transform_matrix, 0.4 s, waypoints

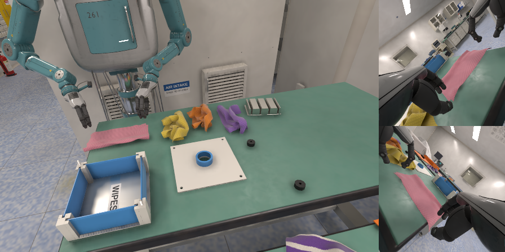R 310 -154 45, 29 11 -95, 89 34 31, 32, tips 15 23 124, 21 70 125, 4 70 126. L 306 82 44, 29 -11 -95, -90 31 -31, 32, tips 15 -23 124, 21 -70 125, 4 -70 125. Base. Camera 1102 175 503, -81 10 -57, 18 98 -8
right matrix: -0.355 0.888 0.292 0.310 0.935 0.337 0.112 -0.154 0.001 0.313 -0.950 0.045; gripper: 0.032; thumb: 0.015 0.023 0.124; index: 0.021 0.070 0.125; middle: 0.004 0.070 0.126
left matrix: -0.333 -0.896 0.294 0.306 -0.943 0.315 -0.107 0.082 0.003 -0.313 -0.950 0.044; gripper: 0.032; thumb: 0.015 -0.023 0.124; index: 0.021 -0.070 0.125; middle: 0.004 -0.070 0.125
base: 0.000 0.000 0.000

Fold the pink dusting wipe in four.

right matrix: -0.416 0.863 0.286 0.293 0.909 0.395 0.130 -0.166 0.000 0.314 -0.949 0.074; middle: 0.004 0.070 0.125
left matrix: -0.400 -0.873 0.280 0.290 -0.917 0.379 -0.129 0.094 0.006 -0.308 -0.951 0.073; gripper: 0.031
